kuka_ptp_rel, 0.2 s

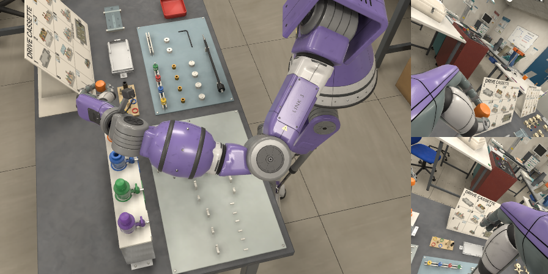R joints 119 24 -78 123 -100 103 -84, 355 3 480, 0 0 -100, 100 0 0, 96, tips 15 -12 123, 21 106 124, 4 106 125, -13 107 122. L joints 33 52 -11 85 108 -53 19, 522 269 335, 7 -92 -39, -100 -8 1, 10, tips 15 -30 124, 15 -65 125, 6 -45 62, -10 -43 56. Torso joints 532. Base. Camera 191 944 1141, 6 -57 -82, -99 -11 0

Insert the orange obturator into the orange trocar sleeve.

L: PTP_REL {A1 -0.05, A2 -0.14, A3 -0.12, A4 0.09, A5 -0.14, A6 0.18, A7 0.03}
L: GRIP(0.0)
